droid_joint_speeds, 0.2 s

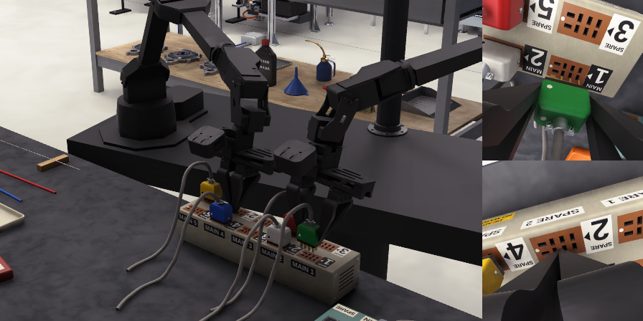R joints 55 34 71 -11 70 71, 387 -62 74, 20 -4 -98, 21 98 0, 0. L joints 44 29 75 -6 62 35, 459 109 105, 24 -10 -97, 20 98 -6, 33. Camera 1427 526 678, -80 -44 -40, -48 88 -1

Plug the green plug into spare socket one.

[0.00, 0.00, 0.00, 0.00, 0.00, 0.00, 1.00, 0.10, 0.06, -0.14, -0.15, 0.27, 0.07, 0.65]
